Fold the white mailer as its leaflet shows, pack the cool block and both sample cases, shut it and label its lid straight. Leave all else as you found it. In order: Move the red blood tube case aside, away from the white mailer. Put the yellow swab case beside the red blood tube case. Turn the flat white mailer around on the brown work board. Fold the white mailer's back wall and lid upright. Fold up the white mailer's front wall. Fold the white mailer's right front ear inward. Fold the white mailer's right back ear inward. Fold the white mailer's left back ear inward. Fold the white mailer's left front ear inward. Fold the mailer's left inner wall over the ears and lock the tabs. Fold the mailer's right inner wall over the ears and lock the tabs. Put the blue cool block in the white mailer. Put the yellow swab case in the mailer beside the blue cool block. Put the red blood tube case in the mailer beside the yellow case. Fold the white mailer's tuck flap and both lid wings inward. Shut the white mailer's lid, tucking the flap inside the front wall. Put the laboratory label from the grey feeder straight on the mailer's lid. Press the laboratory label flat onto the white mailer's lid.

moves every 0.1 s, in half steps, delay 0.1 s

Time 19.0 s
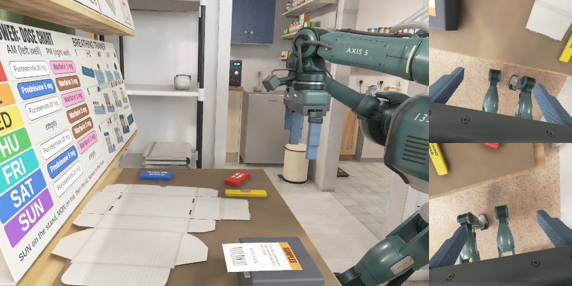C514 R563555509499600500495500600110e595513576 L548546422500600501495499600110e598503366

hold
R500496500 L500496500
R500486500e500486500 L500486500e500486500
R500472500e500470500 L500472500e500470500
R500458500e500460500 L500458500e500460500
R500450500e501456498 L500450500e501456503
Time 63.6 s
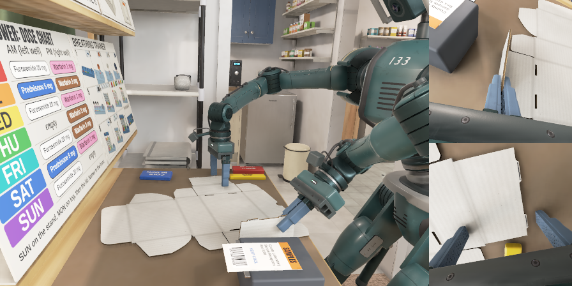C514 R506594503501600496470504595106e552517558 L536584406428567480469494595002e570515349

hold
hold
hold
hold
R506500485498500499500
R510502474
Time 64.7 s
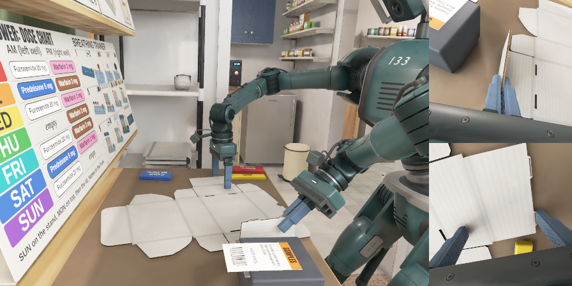C514 R507594498501600497469504595108e550518556 L536584405429567479468497595002e570515349

R504494484
R506486485
R506480485
R506474481
R506470478
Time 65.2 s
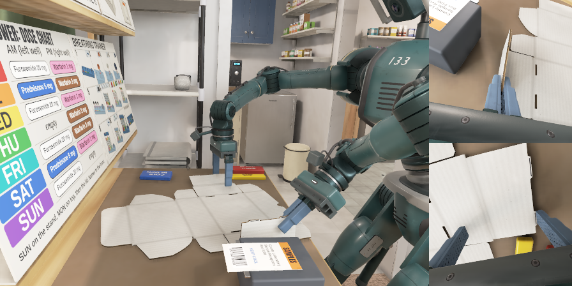C514 R508590497501600497469503595108e550516556 L536584405429567478468497595002e569514349

R508468474
R509470473
R510472471
R508480477
R498498508
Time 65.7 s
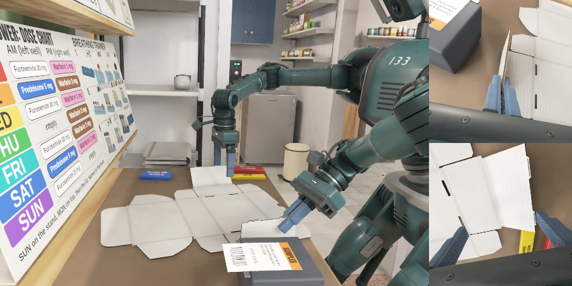C514 R509582493501600497470503595107e549513555 L536584405430568478468497595002e569514349

R487518539e516502525
R485536547
R488546533
R496544511
R502532497500500500486
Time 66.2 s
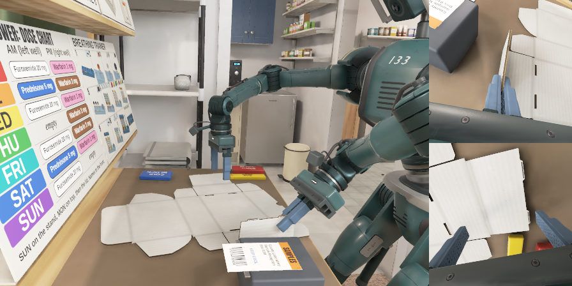C514 R506591501502600495469505595106e552516559 L536584406429567480469494595002e570515349

R503512490498500499500
R503494490496500500474
R503478490489500507500
R502472488482500515476
R502470485479498525500
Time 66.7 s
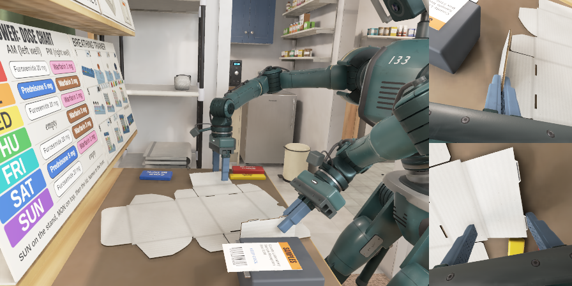C514 R506589501496599489469509595070e554516562 L536584405429567479468497595002e569514349

R503472479476496535477
R503482474475498543500
R502494471477498549480
R501502478482500552500
R499502481486504552485
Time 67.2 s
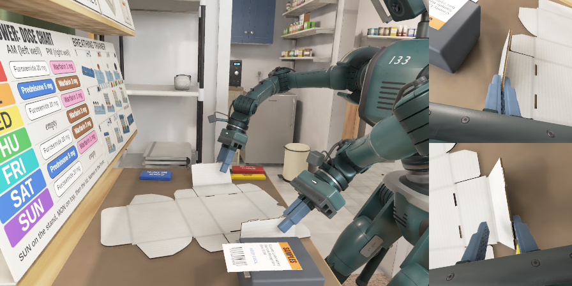C514 R506584497456586473464510593035e566519574 L536584406429567479468496595002e570514349

R500502484490506550500
R498502487493506544487e518538505
R499500490498506529500
R499498493502506513485
R499500497502506504500
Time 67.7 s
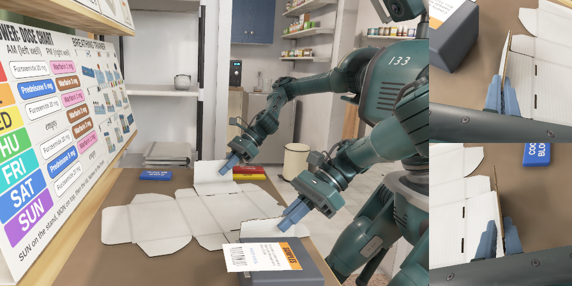C514 R505585495430567474467502594004e569526575 L536584406429567480469495595002e570515349

R500504500502504501500
hold
R500502500502500501500
hold
hold
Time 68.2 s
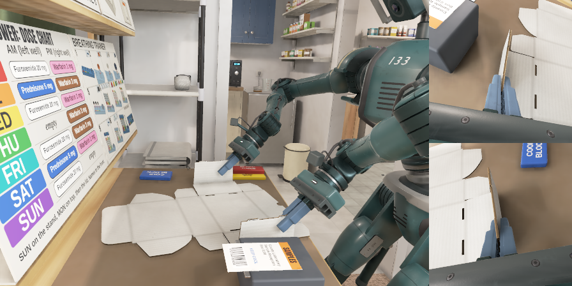C514 R505585495429567477469500595002e568527575 L536584406429567480469495595002e570515349

R506498501500502500500 L499496502500508500500
R516498504500506500500 L499492506500516500500e521500480
R537496512500514500500 L493490508500524500500e534502469
R556494518500522500500 L489492507500530500500e545504461
R564494520500526500500 L485496510502532501500e546500459
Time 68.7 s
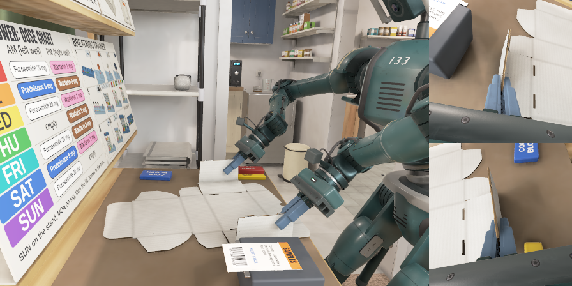C514 R513584497427567485480500598002e570529576 L534582407427567489481495598002e576515343

R559496517501524498500 L483498509501530498500e538494469
R535494511501514489500 L487494506500522491500e524476479
R507488504502504480500 L489488503502512480500
R490484501504500472500 L487482502501508473500
R484480500504500465500 L486478501503506467500
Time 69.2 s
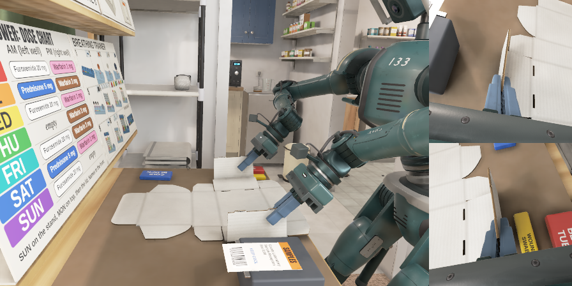C514 R520582500435576494492500600002e569528575 L530579407435576500493495600002e580508340

R478474499506500457500e468458484 L479474500503504458500
R473470499505500450500e459454475 L471468498505504450500e492462509
R466470499507500444500 L465468496506504446500e483474518
R461472496506500441500 L463472497506504441500
R458474497507500439500 L460474498504504440500
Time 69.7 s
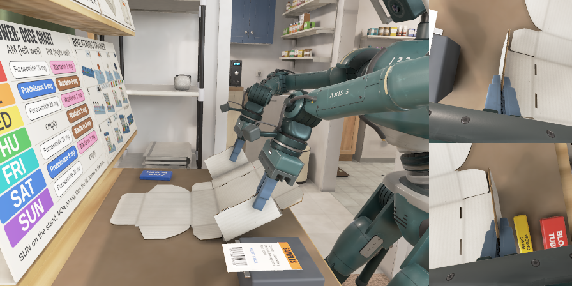C514 R513574499475597497492501600002e559518568 L521571406476597503490494599002e575498345

R456478496506500441500 L457480499506504441500
R458484497507500444500 L457486499508504445500
R458488497506500448500 L460490498508504449500
R464494495504502456500 L464494498506504457500
R470498497504502465500 L470498499505504466500
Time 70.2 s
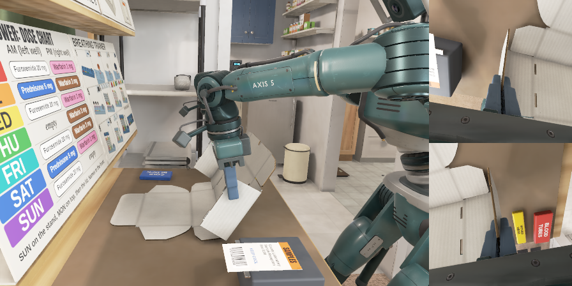C514 R502570499525597501492501600002e545516546 L510567406525597507488496599002e559501363

R480500498505500475500 L481498501507502476500
R488500498503500486500 L488500500506502485500
L495500501
hold
R504504500501500507500 L508500502504500509500
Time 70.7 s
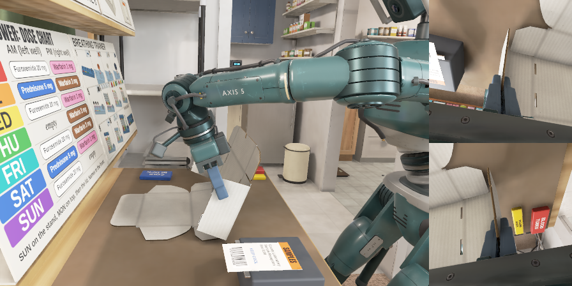C514 R499570498537593502492501600002e542517537 L507567406537593507489497599002e555504372

R515504502499500518500 L517500503503500520500
R529504502498502531500 L529502502503502531500e544470426
R535506504498502540500 L537502503502504540500
R539510504497500546500 L545508505500504548500
R543516506496500551500e551498584 L548514504500504553500
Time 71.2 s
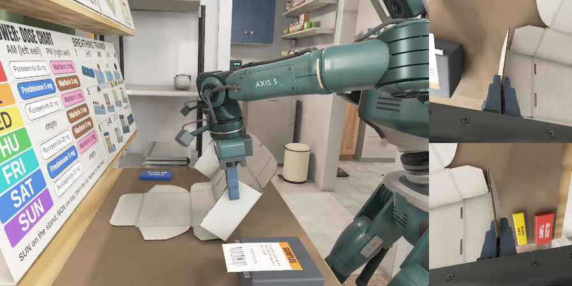C514 R506571499505600500492501600002e550517556 L515568406506600505489496599002e566497354

R544522507496500555500 L548520504500504557500
R540524507496500555500 L547524506498504556500
R536528505497500554500 L543528506497504554500
R532532504496500551500 L539532504497506554500
R528534504496500551500 L535534504498506552500
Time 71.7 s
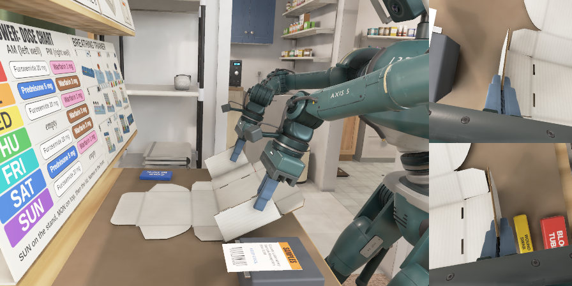C514 R517578500454589496492500600002e564521572 L526575407455589501492494600002e579501341

R523536504496500551500 L529538505496506551500
R519530504496500551500e518526508 L526536503495504553500e505566496
R518516501495500553500e528546507 L523522504495504553500e506576497
R516498500495500553500e534558505 L521506503495504553500e518582496
R516490500495500550500e529548502 L521496503495506553500e524580498
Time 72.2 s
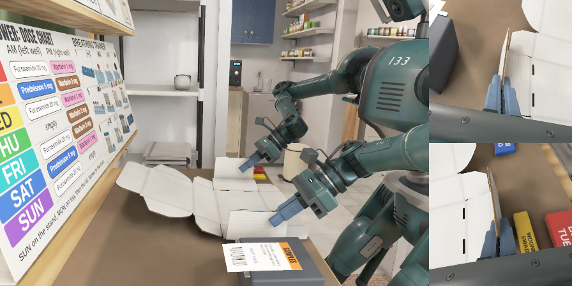C514 R523584501418557494492500600002e572533576 L533582408418557499495495600002e582520339

R513486498495498545500e519536499 L519492504496504548500e525570500
R513490498496500539500e512530495 L516494504494504538500e517556503
R510492499498500529500 L511496504496504528500e517540503
R504494498498498515500 L505500503498504515500
L502502501497504505500
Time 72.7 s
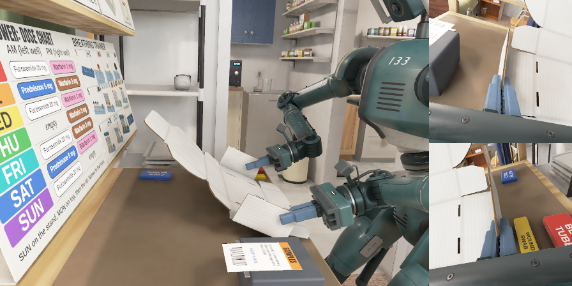C514 R527581501405530492492500600002e576540575 L537580408405530498496495600002e586533340

hold
L499504502
L499504502497504501522
hold
hold
R497500498
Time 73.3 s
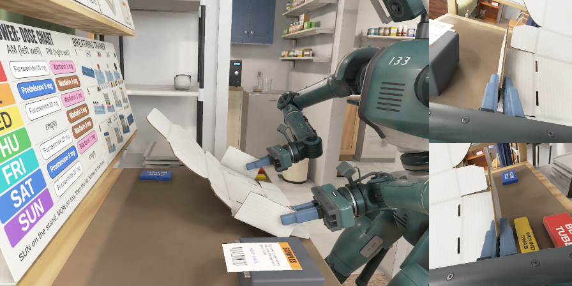C514 R527581501405530492492501600002e576540575 L537580408405530499498496600017e587534340

hold
hold
L496498500500500496512
L483486502500500484500
L470472504502500471500
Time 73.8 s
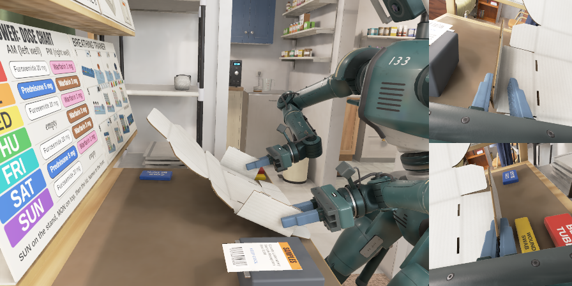C514 R527581500405530492491501600002e576540575 L536580408405532499498497600031e586531339

L460460498503502463500e511444476
L454450492505506459500
L453444489508508458500
L451444486512510459500
L452446484514510460500
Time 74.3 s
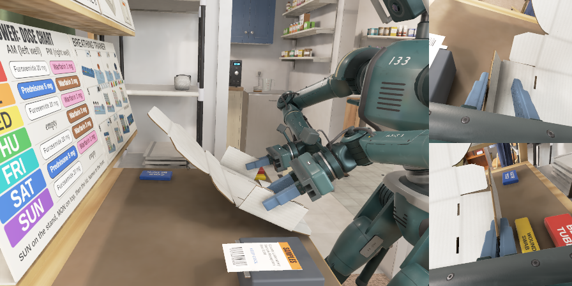C514 R527581500405530492492501600002e576540575 L524567407423563506501492600036e591513333

L444450477524512465500
L432458470540512474500
L419472465552510481464
Re502502501 L413490467554508482500e496526502
L411506475554508482500e474556513
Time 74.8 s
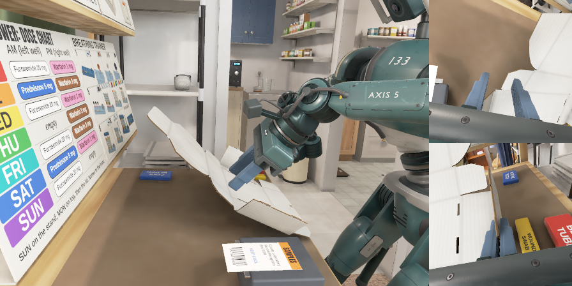C514 R527581500405530492491501600002e576540575 L505555399442573537506459591028e594509331

L410520492556510483500e452568528
L410528509557510484500
L417530529555510485500
L425530543550508485500
L434528559548508484500
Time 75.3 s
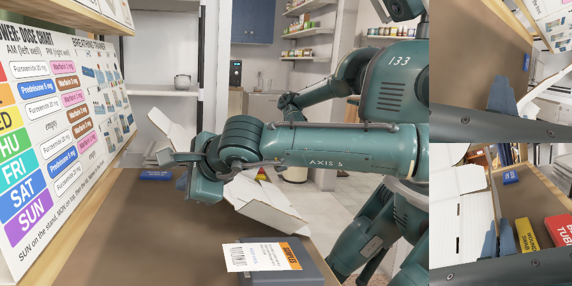C514 R527581500405530492491501600002e576540575 L482560400457551574503418558000e576527345

L444524574547508486500
L455518587546508487500e436554616
L470512593539506488500e449542609
L485508583528504491500e470528582
L493502544514502496500
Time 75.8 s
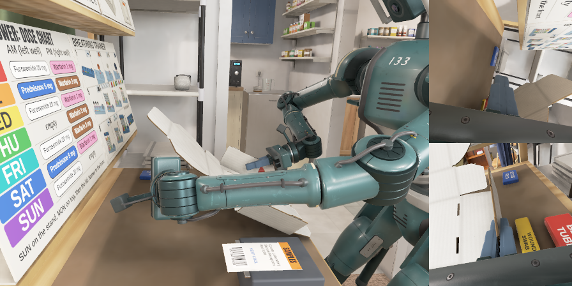C514 R527581500405530492491501600002e576540575 L469565422468521592494402520000e560540373

hold
hold
L500500500
hold
hold
hold
